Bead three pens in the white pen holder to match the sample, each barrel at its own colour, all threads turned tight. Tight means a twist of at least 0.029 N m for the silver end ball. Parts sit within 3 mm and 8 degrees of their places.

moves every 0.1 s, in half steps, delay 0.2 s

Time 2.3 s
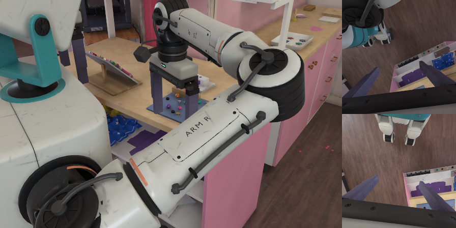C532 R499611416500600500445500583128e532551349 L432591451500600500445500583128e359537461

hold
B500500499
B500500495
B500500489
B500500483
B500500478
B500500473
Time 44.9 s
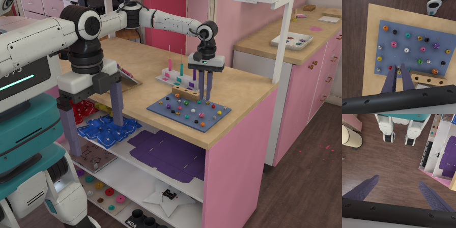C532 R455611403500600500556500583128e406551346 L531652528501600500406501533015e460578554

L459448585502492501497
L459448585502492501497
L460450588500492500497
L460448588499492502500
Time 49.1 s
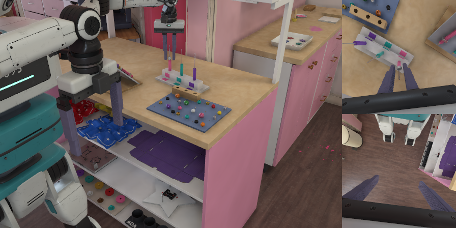C532 R455611403500600500556500583128e406551346 L498641598500600500401500511025e430569565

L494500452
L491504424500502500500
L487512406500506500500
L485522402500508500500
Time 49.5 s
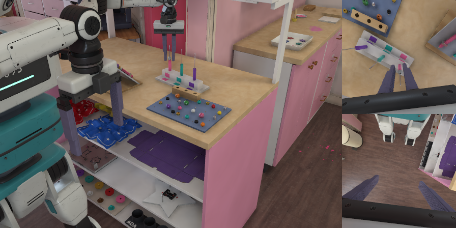C532 R455611403500600500556500583128e406551346 L497641592500600500401500511024e427568566

L483530401497508500500e473502502
L482532400497510500500
L482532400497510500500
L481532401499510502500
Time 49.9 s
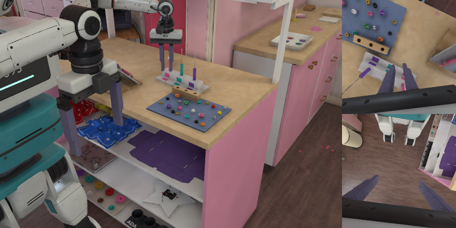C532 R455611403500600500556500583128e406551346 L494645571500600501401500516024e420566566

L482532402499510502500e507504501
L484532404497508500500e512508501
L487526419498508499500e512506501
L490518444
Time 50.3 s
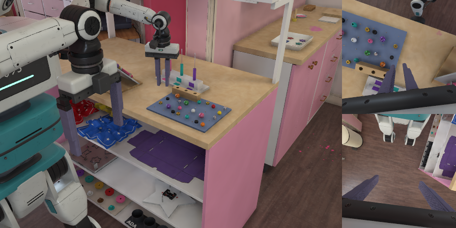C532 R455611403500600500556500583128e406551346 L490652550500600501403500524024e419566566

L495510468
L497504488497502500500
hold
hold
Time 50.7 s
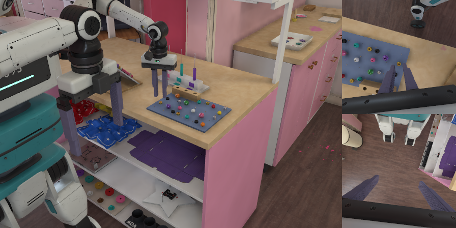C532 R455611403500600500556500583128e406551346 L488656537500600501404500527024e422566566

hold
L500514500
L500528500
L502532501
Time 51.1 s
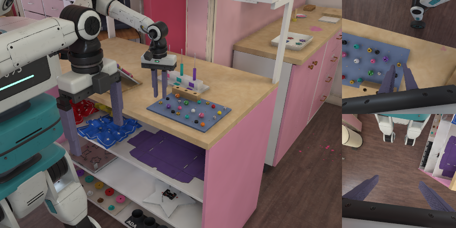C532 R455611403500600500556500583128e406551346 L487657536500600500404500528024e422566566

L500530500
L500518500
L500506500
hold
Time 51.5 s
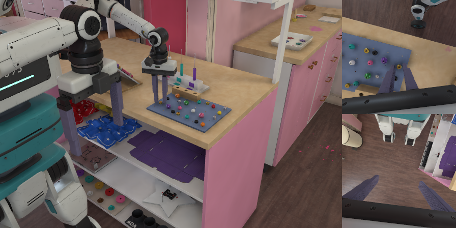C532 R455611403500600500556500583128e406551346 L487663536500600500404500528024e424567566

hold
L500500500500500500487
hold
hold
hold
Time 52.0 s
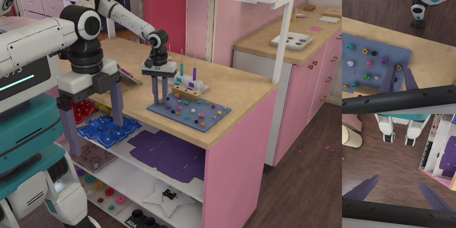C532 R455611403500600500556500583128e406551346 L487664536500600500404500528024e424567566

L500498500
L500486500
L500470503500500500496
L504452518500498500500
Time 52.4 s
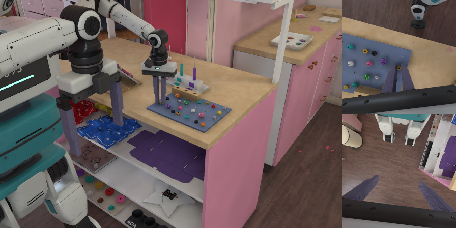C532 R455611403500600500556500583128e406551346 L487663536500600500404500528014e424567566

L506442535e474494500
L509440557500496500500e474500500
L512442575502492501500e480498500
L515444582502492501500
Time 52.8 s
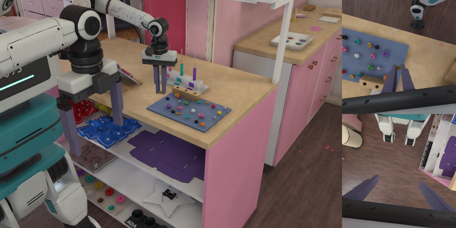C532 R455611403500600500556500583128e406551346 L489652542501600500404501527014e420565566

L513444584502494501500
L513444584500494500500
L513446584500492500500
L515446582503492500500
